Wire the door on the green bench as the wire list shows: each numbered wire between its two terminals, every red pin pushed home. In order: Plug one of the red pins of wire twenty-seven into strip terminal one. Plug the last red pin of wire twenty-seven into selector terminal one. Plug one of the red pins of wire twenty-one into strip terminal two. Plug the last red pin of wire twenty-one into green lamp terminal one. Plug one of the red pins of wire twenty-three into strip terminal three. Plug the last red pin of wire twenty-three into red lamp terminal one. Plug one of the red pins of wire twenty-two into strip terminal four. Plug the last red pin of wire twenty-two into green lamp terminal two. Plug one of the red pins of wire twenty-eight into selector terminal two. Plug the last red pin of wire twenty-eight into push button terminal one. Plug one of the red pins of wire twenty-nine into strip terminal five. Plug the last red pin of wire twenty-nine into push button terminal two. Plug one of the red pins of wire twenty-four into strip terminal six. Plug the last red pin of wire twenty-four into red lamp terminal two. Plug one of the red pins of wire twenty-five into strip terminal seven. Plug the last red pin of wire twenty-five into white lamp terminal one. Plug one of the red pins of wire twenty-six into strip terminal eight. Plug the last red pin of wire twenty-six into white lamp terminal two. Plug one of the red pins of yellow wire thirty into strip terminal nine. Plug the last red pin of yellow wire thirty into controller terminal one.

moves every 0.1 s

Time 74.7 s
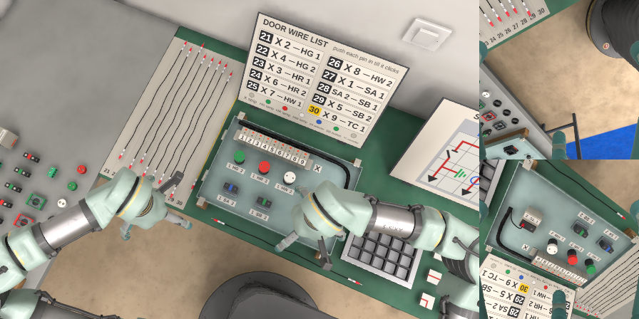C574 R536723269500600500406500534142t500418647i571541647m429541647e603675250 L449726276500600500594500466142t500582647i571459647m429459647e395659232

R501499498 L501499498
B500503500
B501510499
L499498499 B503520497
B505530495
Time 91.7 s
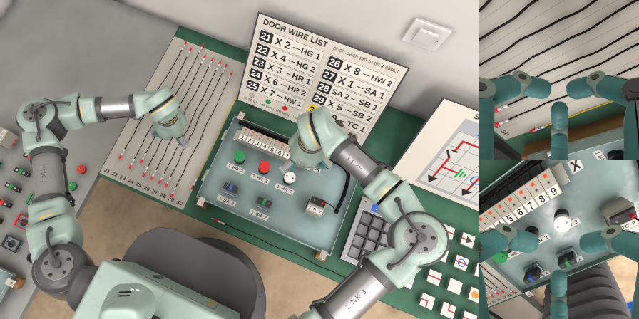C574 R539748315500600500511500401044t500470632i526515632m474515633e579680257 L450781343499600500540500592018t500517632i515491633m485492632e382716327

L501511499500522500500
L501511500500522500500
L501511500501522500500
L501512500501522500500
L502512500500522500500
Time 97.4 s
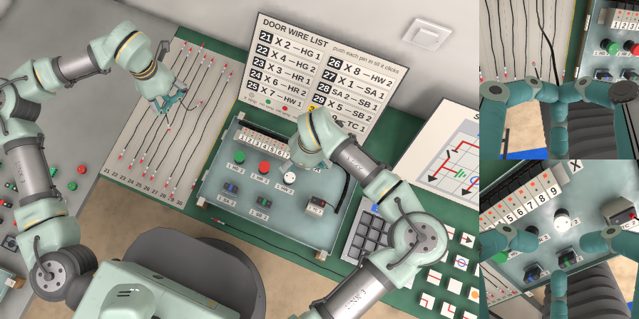C574 R539748315500600500511500401044t500470632i526515632m474515633e579680257 L455728348524597490595479524000t500506633i506496634m493496634e378688326

L503434499493501482500
L503435499493501483500
L504435498493501483500
L506436495493500483500
L508436493493500482500
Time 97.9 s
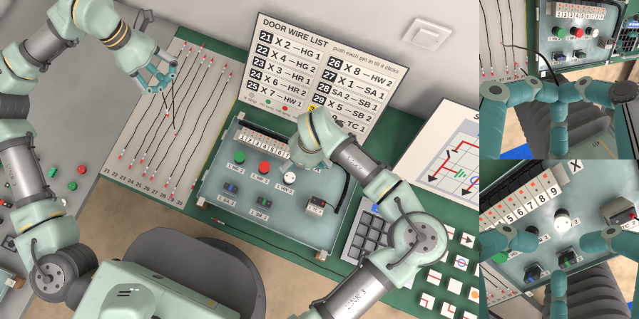C574 R539748315500600500511500401044t500470632i526515632m474515633e579680257 L457702348546587481587459526000t500506633i506496634m493496634e376681324

L511437489493501483500
R499497499 L513439486493501483500
R491490501502499503500 L517444481493501484500
R481482504503499507500 L519448478494500485500
R468472508505500511500 L520455476494500487500
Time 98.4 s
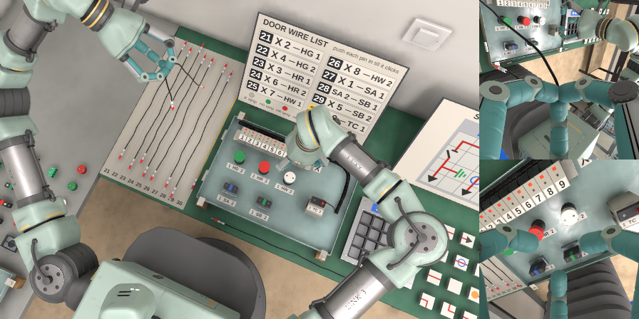C574 R534745316495600502512502401044t500470632i526515632m474515633e578680257 L464674340567568471574440531000t500506633i506496634m493496634e379677324

R460465511506500514500 L520460475495501488500
R454460513507500516500 L518467476496501490500
R453459514508500517500 L516472479497501491500
R453459514508500517500 L513477483497500493500
R453459513508500516500 L511481486497500494500
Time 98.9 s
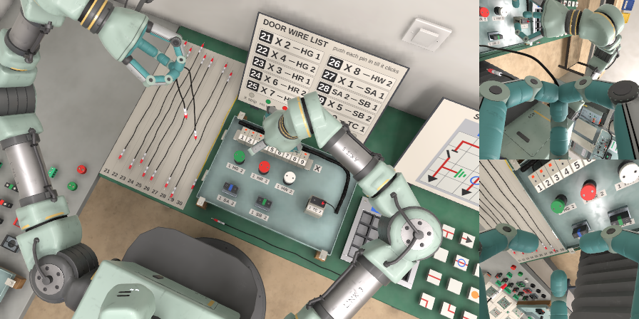C574 R514728323472595513509516402044t500470632i526515632m474515633e575679260 L472660332576556467565432534000t500506633i506496634m493496634e383676326

R453459513507500516500 L508485489498500496500
R452461513507500516500 L506489491499500497500
R453467514507500516500 L504493494
R455476514507500515500
R461490513505500512500
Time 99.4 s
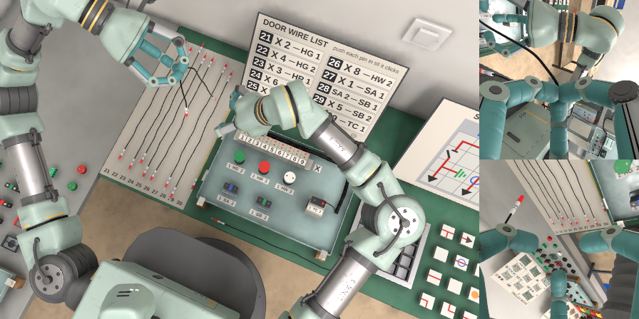C574 R492713330451584522504527404044t500470632i526515632m474515633e569680267 L474657329578553467563431535000t500506633i506496634m493496634e384675326

R470500511504500509500
R482504507
R492502502
hold
hold
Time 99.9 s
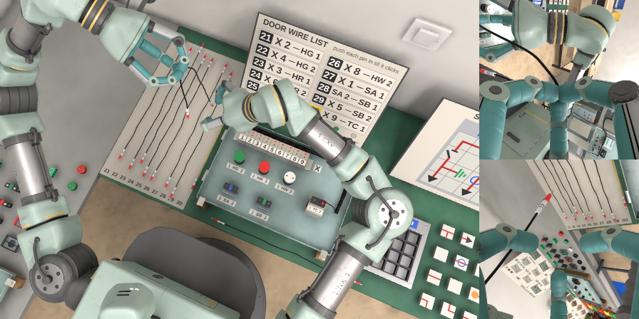C574 R485714332446581524503530405044t500470632i526515632m474515633e565684270 L474657329578553466563431535000t500506633i506496634m493496634e384675326

hold
hold
hold
hold
hold
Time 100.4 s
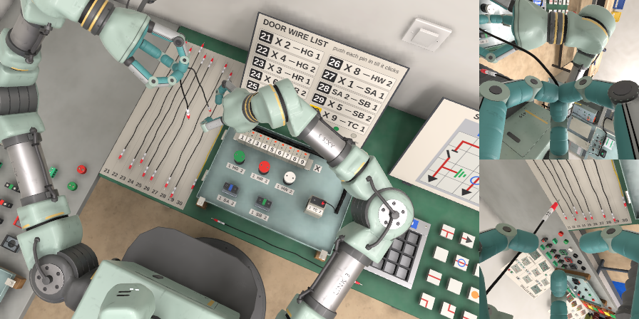C574 R485714332446581524503530405044t500470632i526515632m474515633e565684270 L474657329578553466563431535000t500506633i506496634m493496634e384675326

hold
hold
hold
hold
hold
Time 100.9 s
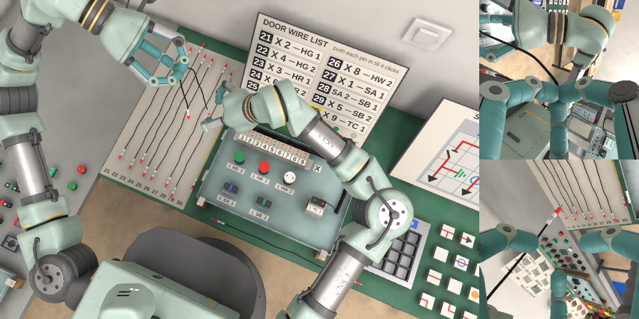C574 R485714332446581524503530405044t500470632i526515632m474515633e565684270 L474657329578553466563431535000t500506633i506496634m493496634e384675326

hold
hold
hold
hold
hold
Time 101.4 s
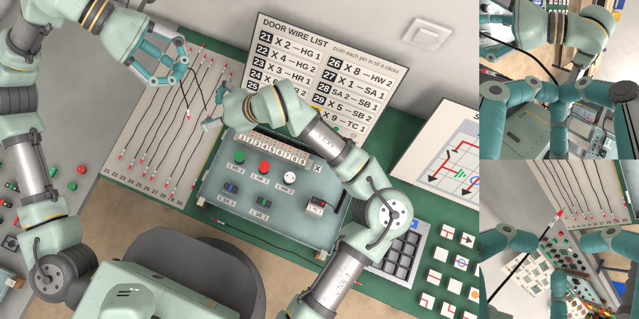C574 R485714332446581524503530405044t500470632i526515632m474515633e565684270 L474657329578553466563431535000t500506633i506496634m493496634e384675326

hold
hold
hold
hold
hold
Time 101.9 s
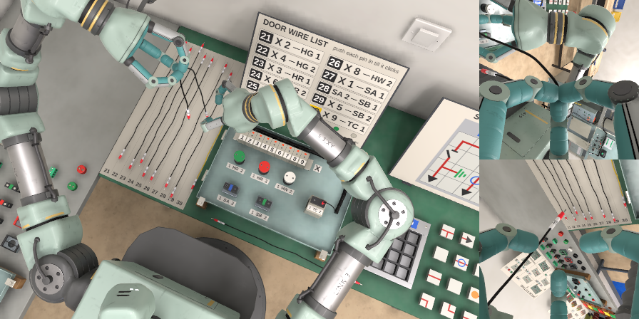C574 R485714332446581524503530405044t500470632i526515632m474515633e565684270 L474657329578553466563431535000t500506633i506496634m493496634e384675326

hold
hold
hold
hold
R497506502t500502500m501500500
R493514505501500500500t500507498i493496497m508496497
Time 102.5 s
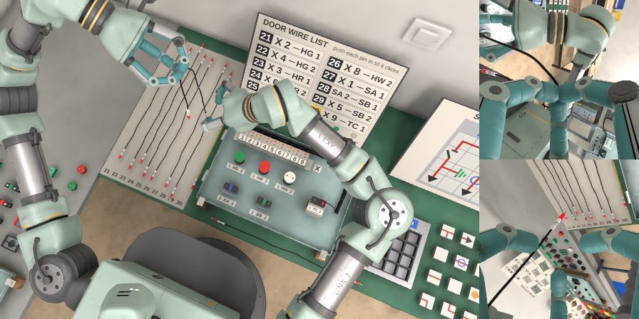C574 R485714333446581524503530405043t500470632i526515632m474515633e565684270 L474657329578553466563431535000t500506633i506496634m493496634e384675326

R489522508t500504500i497498500m503499500
R488522508502500500500t500505498i494496497m506496497
R488519507t500511495i486492492m514492491
R489515506t500501500i497498499m504498499
R488512505t500505498i492495496m508495496
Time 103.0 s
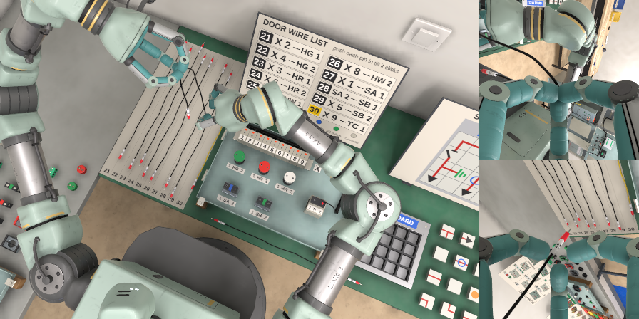C574 R480724337446580525503531405017t500481629i514508627m487508627e562690274 L474657330578553466563431535000t500506633i506496634m493496634e384675326

R488510504t500494504i508504506m492505506
R492506502t500495503
hold
hold
Ri501501500 L501499498
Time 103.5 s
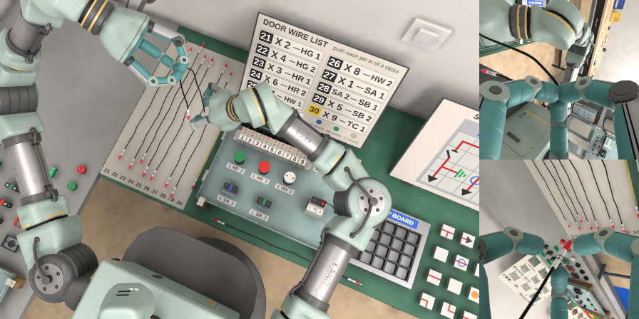C574 R477727338446580525503531405032t500475633i521512633m479512633e559692276 L473657329578553466563431535000t500506633i506496634m493496634e384675326

hold
hold
hold
R498499498t500503499i497499499m503498499
R496500497t500508496i491495495m509494495
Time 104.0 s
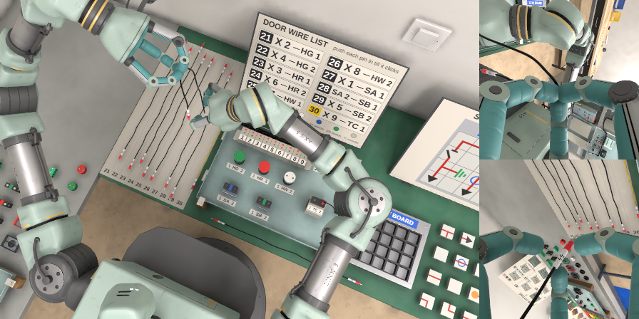C574 R477727338446580525503531405032t500476633i521512632m479512633e559692276 L474657329578553466563431535000t500506633i506496634m493496634e384675326

Rt500505500i496498500m504497500
Rt500503501i498498501m503498501
Rt500501502i499499502m502499502
Rt500503501i497498501m503498501
Rt500504500i496498500m504498500
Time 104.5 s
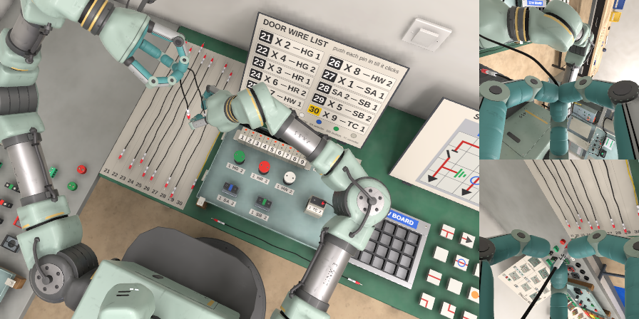C574 R476727338446580525503531405018t500482633i515509632m486508632e559692276 L473657329578553466563431535000t500506633i506496634m493496634e384675326

Rt500504500i496498500m504498500
Rt500504500i496498500m504498500
Rt500504500i496498500m504498500
Rt500504500i496498500m504498500
Rt500505500i496498500m504498500
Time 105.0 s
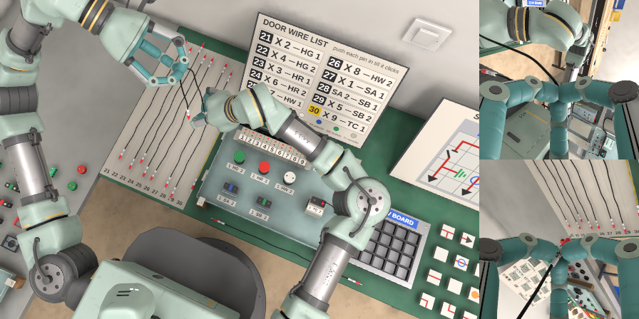C574 R476727338446580525503531405006t500489633i509506632m491505633e559692276 L474657329578553466563431535000t500506633i506496634m493496634e384675326

Rt500499500i496498500m500499500
Rt500501499i499499499m501499499
Rt500508494i491494492m511493491
Rt500516488i483490483m520489481
Rt500519485i479488477m523487475
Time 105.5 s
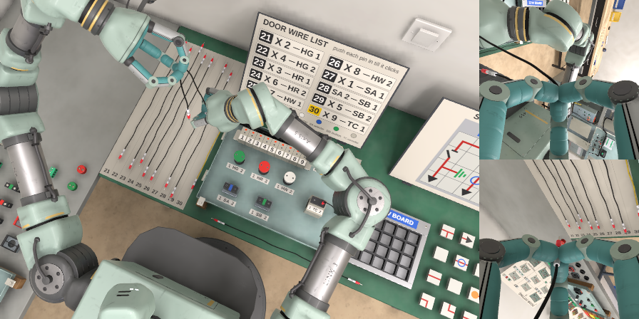C574 R476727338446580525503531405000t500491632i506504631m493504632e559692276 L474657329578553466563431535000t500506633i506496634m493496634e384675326

R502500499t500516487i480489480m521487479 L501500498
R510504501498500496500t500512491i484491486m517489485 L503509502
R521510503496500491500i485491486m516489485 L505521507
R532516506494500486500 L507534513
R538521508492500483500 L508542517
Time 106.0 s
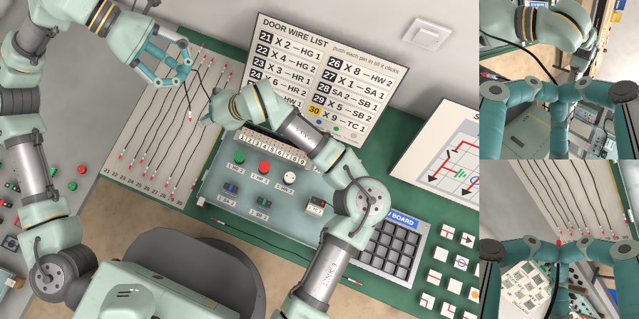C574 R482731339453586522505527404000t500491632i506504632m494505632e558689276 L475663332578553466563431535000t500506633i506496634m493496634e384679327

R541525509491500482500 L508548519
R541527508491500482500 L506551519
R535531506493500484500 L501554516
R527534504494500486500 L495556513
R516538502496500490500 L488557510
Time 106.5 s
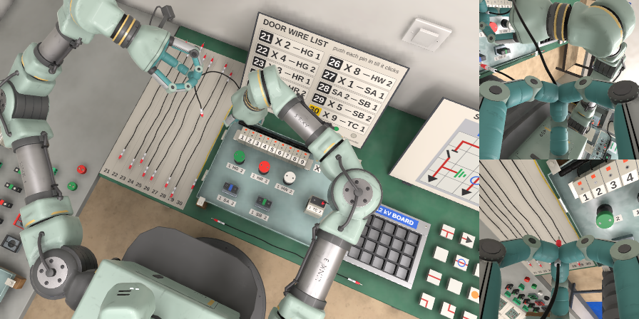C574 R499744343476597510511513401000t500491632i506504632m494505632e553686278 L476686340578553466563431535000t500506633i506496634m493496634e381693328

R510540501497501493500 L482558509
R505541500499501495500 L477559508
R504540499499500496500 L476559507
R503536499499500497500 L477553506
R503530499499500498500 L481544504
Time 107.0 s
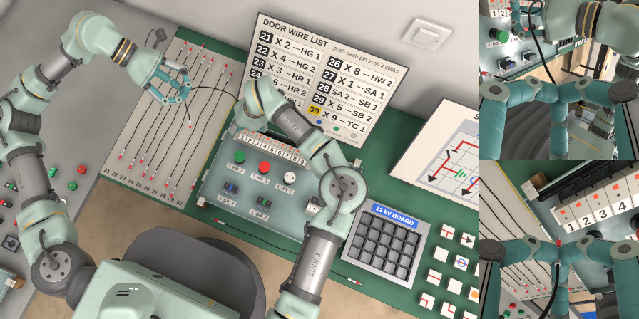C574 R502762344485599507511509401000t500491632i506504632m494505632e550695281 L467713345578553466563430535000t500506633i506496634m493496634e370707323

R501519498 L488527502
hold
hold
hold
hold
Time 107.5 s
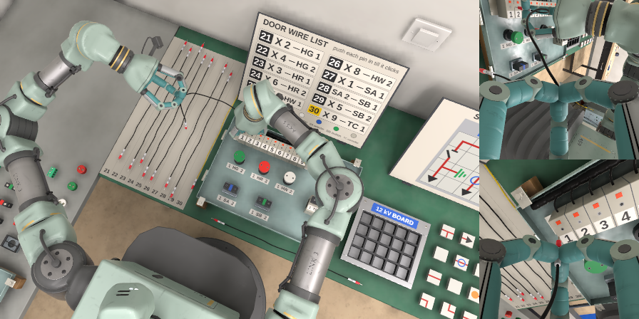C574 R502768344485599506511508401000t500491632i506504632m494505632e549698281 L463720346578553467563431535000t500506633i506496634m493496634e367710321

hold
hold
R502503499498500498500
R503507500496500496500
R502509500495500495500
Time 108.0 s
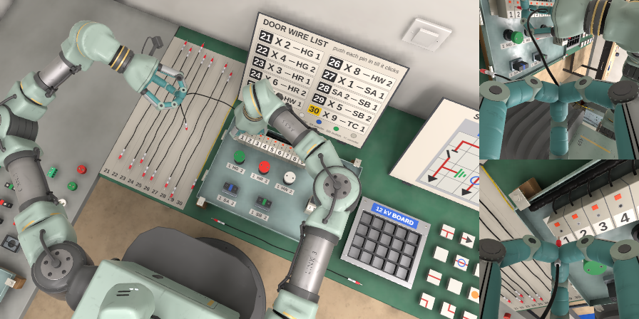C574 R503769344487599504511506401000t500491632i506504632m494505632e547698282 L464720346578553467563431535000t500506633i506496634m493496634e367710321

R500507499496500496500
R498505498m515488484
R498504497
R498503497
R499503497500500500500
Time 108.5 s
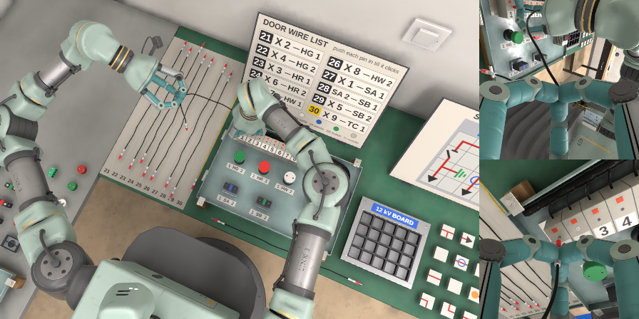C574 R502772344491600500511501401000t500491632i506504632m493505632e544699284 L463720346578553467563431535000t500506633i506496634m493496634e367710321

R500503498
R500504498
R500506498t500513490i484491484m517487483 L500499499
R501509498t500515489i482490482m519486481
R501512499t500516487i480488479m520485478
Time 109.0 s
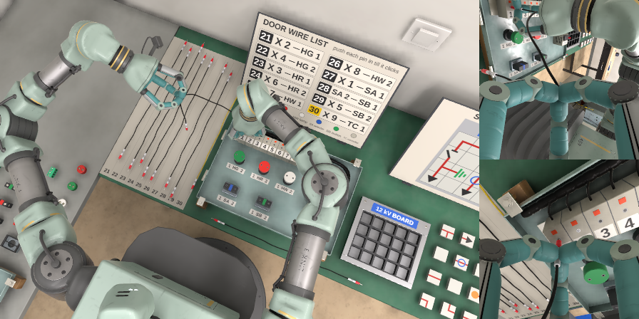C574 R502773344491600501511502401000t500491632i506504631m493505632e543700284 L463720346578553467563431535000t500506633i506496634m493496634e367710321

R501515498t500517486i479488478m521485476
R501515498
Rm522486477
hold
hold
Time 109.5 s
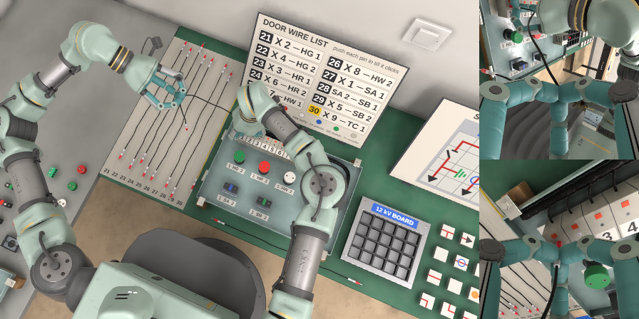C574 R502775344491600501511502401000t500491631i506504631m493505631e543702284 L463720345578553467563430535000t500506633i506496634m493496634e367710321

R501505498t500509494i488493491m513492490
R501499498t500499500i499500500m501500500
R501498498t500498500i501500500m499500500
Rt500497500i502501500m498501500
Rt500496500i503502500m497501500
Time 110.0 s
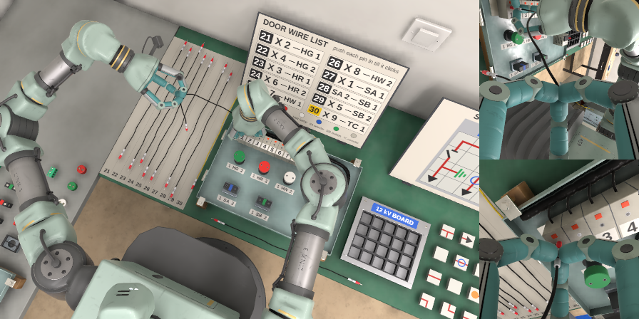C574 R502775344491600500511501401004t500489631i507505631m492506632e543701284 L464720346578553466563431535000t500506633i506496634m493496634e367710321

R501495497t500492500i508505500m492504500
R501484497t500491501i510506501m489506500
R502471497t500493501m492504501
R503459498i505502502
R505453496501500502500t500497500i504502501m497501500 L503498498
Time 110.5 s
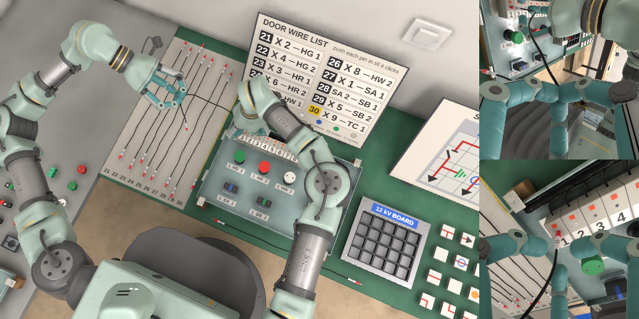C574 R503767344491600500511501401026t500479632i517511632m482511632e544696283 L463720346578553467563431535000t500506633i506496634m493496634e367710321

R510448493503500505500t500491500i509504500m492504500 L512492496
R518445489504500509500i508504500m493504500 L525486493
R526445480506500513500 L539478490
R531450470507500515500 L548475487
R534460457508500516500 L553475484
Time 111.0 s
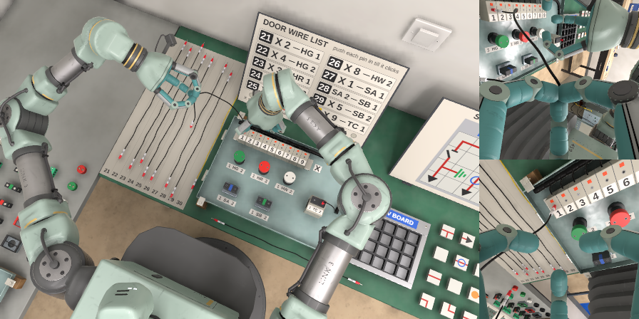C574 R510744338478597507510510401043t500470632i526515632m474515633e561685273 L475714344578553466563431535000t500506633i506496634m493496634e375708326

R534469448507500515500 L555479481e541491516
R533477442507500515500e563516439 L554485478e540491513
R531481441507500515500 L553489475e541494512
R525485445507500515500 L550496470e540499510
R517489453506500514500 L549501466e539503508
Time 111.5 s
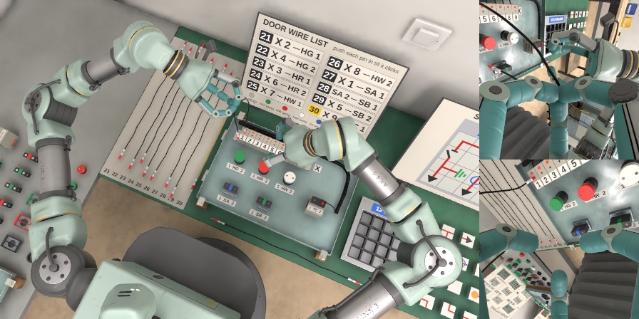C574 R524733315456588519506524403044t500470632i526515632m474515633e589690246 L499708334578553466563431535000t500506633i506496634m493496634e392704331

R500497473505500512500 L545508462
R486503492503500509500 L540511462
R483505503502500505500 L532512466
R488502504 L524510473
L513505483
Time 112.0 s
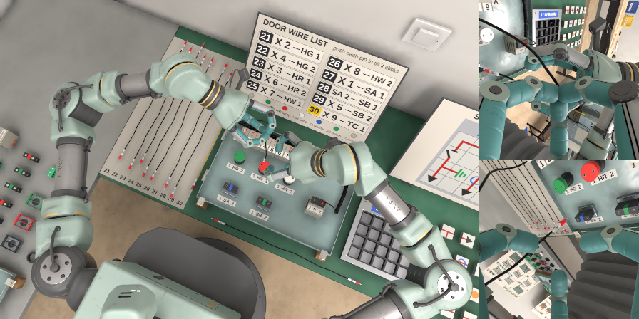C574 R521733309446581523503530405044t500470632i526515632m474515633e593697238 L516713319578553466563431535000t500506633i506496634m493496634e405707333

L506501491
hold
hold
hold
hold
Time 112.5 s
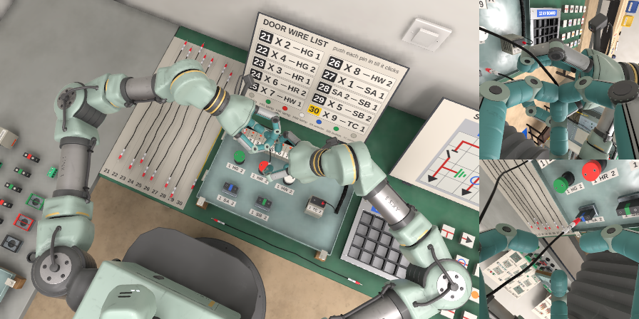C574 R521733309446581524503530405044t500470632i526515632m474515633e593696239 L518713317578553467563431535000t500506633i506496634m493496634e407707333

hold
R499500499 L498499500
R498500499 L497499500
hold
hold
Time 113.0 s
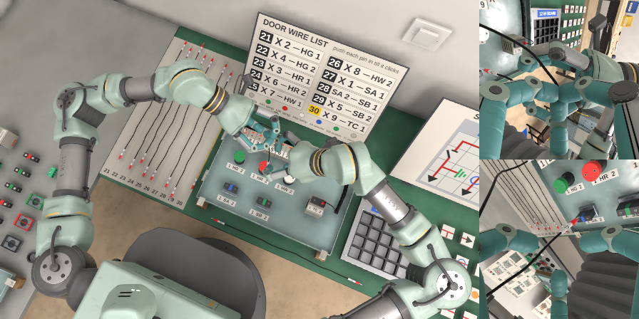C574 R521734309446581524503530405044t500470632i526515632m474515633e593697239 L518713318578553467563431535000t500506633i506496634m493496634e406708333

hold
hold
hold
hold
R499500500499500500500t500498500i499500500m501500500
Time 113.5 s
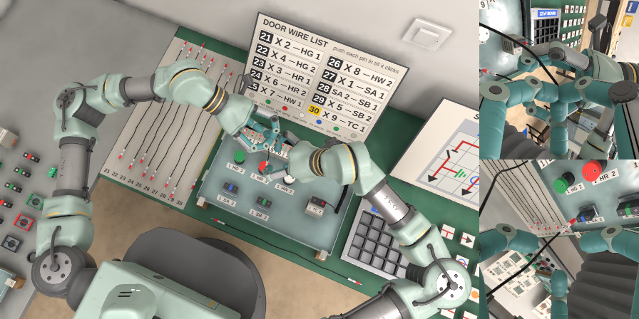C574 R521734309446581523503530405044t500470632i526515632m474515633e593697239 L517713318578553467563431535000t500506633i506496634m493496634e406708333

R498509501495500502500t500503500i496498500m504498500
R496520502491500504500
R493525503491500505500
R490524504493500504500t500502500i498499499m502498499
R487518505496500502500t500508496i490494494m510494494
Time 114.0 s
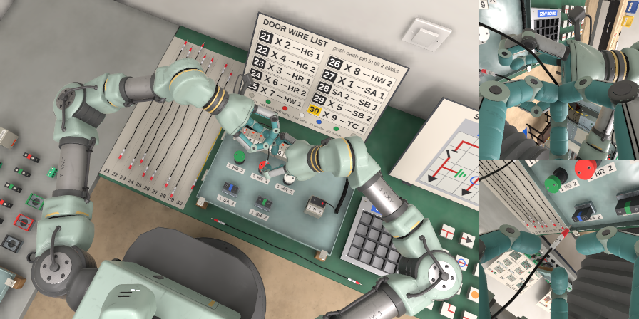C574 R519741311442580515501520402036t500473632i522513632m478513632e591701242 L518713318578553467563431535000t500506633i506496634m493496634e406708333

R485514504t500502500i497498499m503498499
R488507502t500507497i491495495m509495495
Rt500498502i505503503m495503503
hold
R500499499
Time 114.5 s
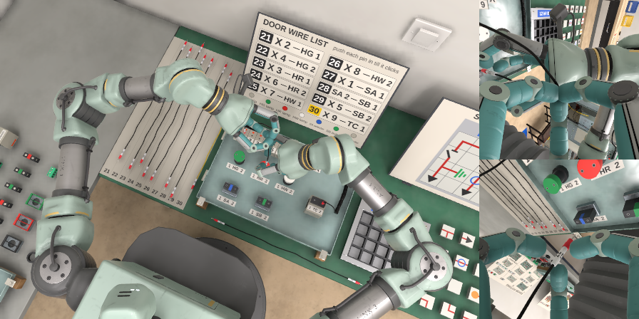C574 R515745312441580514501518402028t500477632i519511631m481511631e589704246 L517713318578553467563431535000t500506633i506496634m493496634e406707333

Rt500498501
hold
hold
R498500499t500503499i498499499m502499499
R496501499t500508497i492495496m509495496
Rt500505501i496498501m504498501
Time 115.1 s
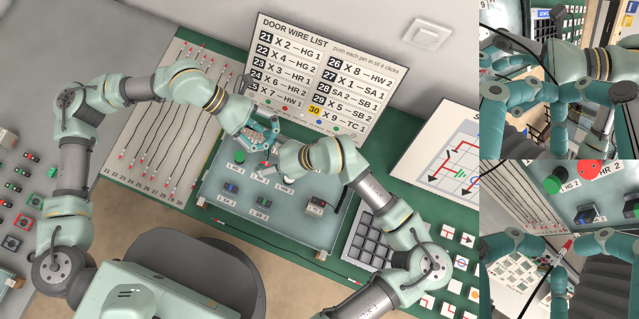C574 R515746312441580514501518402027t500478631i519511631m481511631e589704246 L517713318578553467563431535000t500506633i506496634m493496634e406708333

Ri498499502m503499502
Rt500501501i498499502m502499502
Rt500503500i496498500m504498500
Rt500504500i496497500m504497500
Rt500504500i496498500m504497500
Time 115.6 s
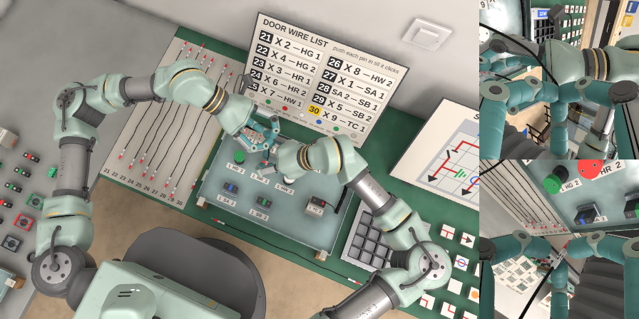C574 R514746312441580514501518402016t500483633i514508632m487508633e589704246 L517713318578553467563431535000t500506633i506496634m493496634e406708333

Rt500504500i496498500m504497500
Rt500504500i496498500m505498500
Rt500504500i496497500m505498500
Rt500505500i496497500m505498500
Rt500499500i496497500m500499500
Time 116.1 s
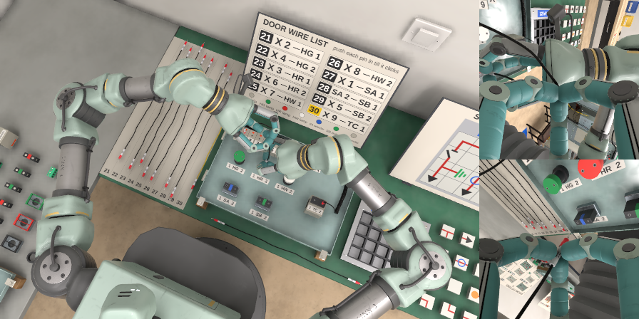C574 R514746312441580514501518402004t500489633i509505633m492505633e589704246 L517713318578553467563431535000t500506633i506496634m493496634e406708333

Rt500503497i495498496m505496495
Rt500511491i487493487m515491486
Rt500518486i481489479m522487477
Rt500518486i480489479m522487477
R497499499500500499500m522486477 L497500498
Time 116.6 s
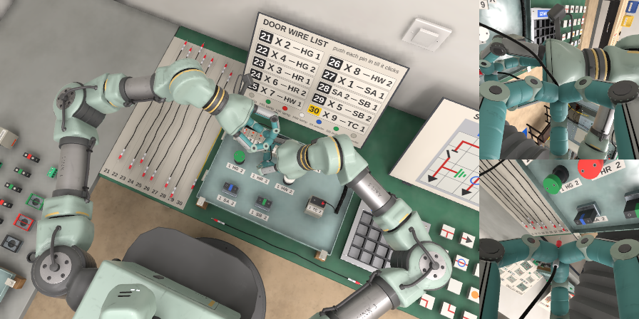C574 R514746312441580514501518402000t500491631i506504631m494505631e589704246 L517713318578553467563431535000t500506633i506496634m493496634e406708333

R489502496499500495500 L483506497
R478505492499499490500 L466514496
R468507489498499485500 L451521495
R462507488498499483500 L445525494
R462508487497499482500 L443527494
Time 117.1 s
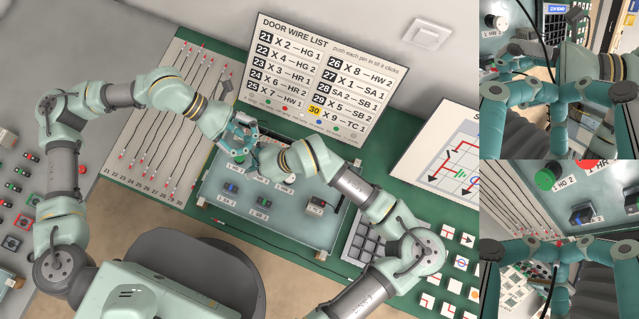C574 R506749309454588512505516401000t500491631i506504631m494505632e584699254 L504720316578553467562430535000t500506633i506496634m493496634e392713330

R463510487497499483500 L444528494
R466514488497499483500 L447531494
R469518489498499484500 L451535494
R476524491499499486500 L457541496
R483529493499499489500 L464545499
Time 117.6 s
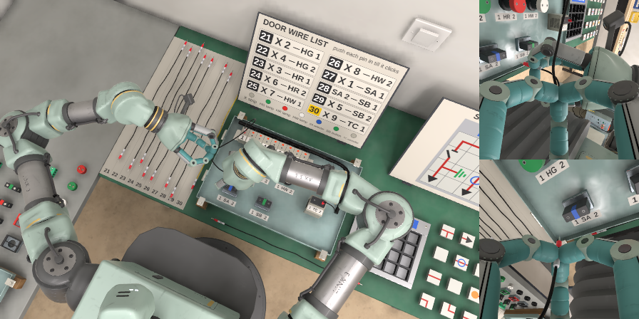C574 R491756304477597508510510401000t500491631i506504631m494505632e568692270 L480735315578553467562430535000t500506633i506496634m493496634e367720319

R491530495499500492500 L473546501
R495528496499500495500 L481541502
R498518497500500497500 L489526501
L495512500
hold
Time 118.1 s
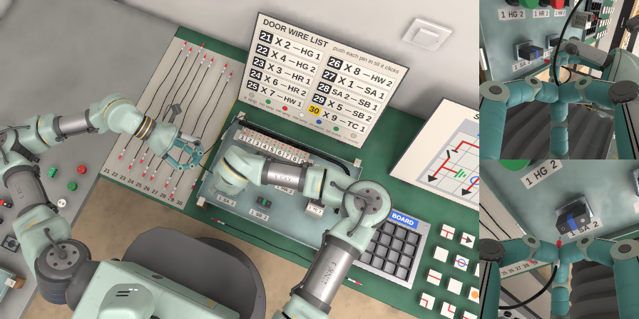C574 R489767303486599506511508401000t500491631i506504631m494505632e562696274 L471751316578553466563430535000t500506633i506496634m493496634e359724313

Rm521485476
hold
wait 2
R501499499 L502498498
R502498499
hold
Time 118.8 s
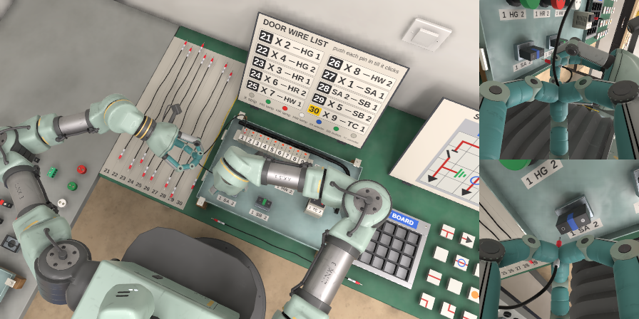C574 R489767303486599507511508401000t500491631i506504631m494505632e562696274 L472751316578553467563431535000t500506633i506496634m493496634e359724313

hold
hold
R501505498499500499500
R502510498498500499500
R502512498498500499500
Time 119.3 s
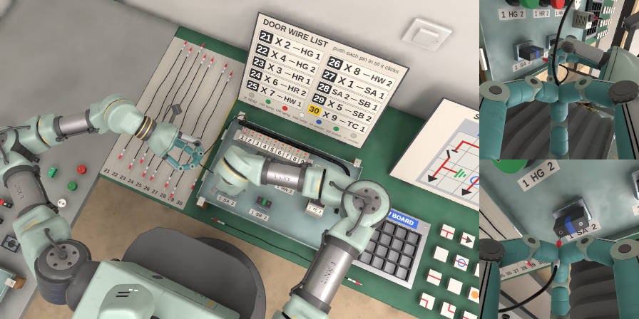C574 R489768303487599505511507401000t500491631i506504631m494505632e562697275 L472751315578553467563431535000t500506633i506496634m493496634e359724313

R501508499498500499500
R499506498
R498504498m521484476 Lm506504495
R498504497 Lt500499497i497502496m503502496
R498503497 Lt500505499i504499498m497498498
